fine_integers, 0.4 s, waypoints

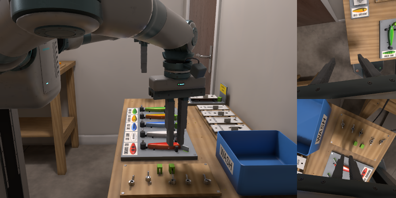R 519 -291 59, 0 1 -100, -97 -25 0, 16. L 449 324 135, 0 0 -100, 2 -100 0, 80. Base. Camera 427 -909 350, 4 96 -28, 100 -4 0
51851,-29124,5862,-24739,19240,40,1632,44928,32381,13508,-31403,-287,78,8033,0,0,0

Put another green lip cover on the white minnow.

50534,-35179,4493,-23075,21347,-49,1632,44918,32329,13537,-31396,-287,76,8033,0,7,-1
